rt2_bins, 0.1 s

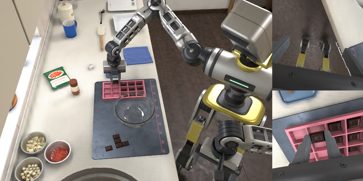R 178 -571 53, 1 0 -100, -63 78 0, 29. L 462 56 228, 0 0 -100, 0 -100 0, 110. Base. Camera 913 60 1011, -56 -38 -73, -56 83 0

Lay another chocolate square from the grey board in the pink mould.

0 128 128 128 128 128 128 194 128 128 128 128 128 128 0 128 128 128
